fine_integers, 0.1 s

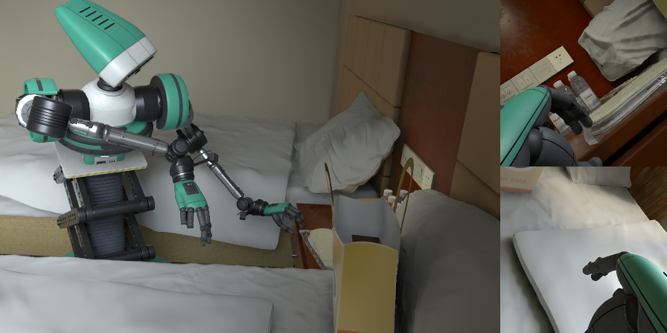R 611 90 198, 0 0 -100, 100 0 0, 96, tips 15 -12 123, 23 106 124, 6 106 125, -10 40 66, -21 39 60. L 354 619 -22, 60 47 -64, -51 -39 -77, 36, tips 15 -21 124, 24 -72 125, 6 -72 125, -10 -40 66, -21 -39 59. Camera 1709 -419 819, -81 49 -34, 50 86 5
61098,9039,19752,-22217,-22211,14,9600,1505,-1230,12298,2324,10552,12429,611,10630,12534,-976,3996,6628,-2148,3904,5985,35360,61891,-2171,-20796,10179,-4702,3588,1503,-2125,12398,2381,-7208,12510,603,-7220,12485,-987,-4001,6578,-2090,-3904,5926

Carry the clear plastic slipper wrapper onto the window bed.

61093,9033,19751,-22214,-22211,12,9600,1492,-1200,12307,2262,10562,12425,543,10631,12533,-978,4019,6617,-2132,3904,5980,35395,61921,-2316,-20821,10194,-4673,3569,1515,-2106,12400,2380,-7227,12513,601,-7237,12491,-978,-4039,6608,-2132,-3905,5979
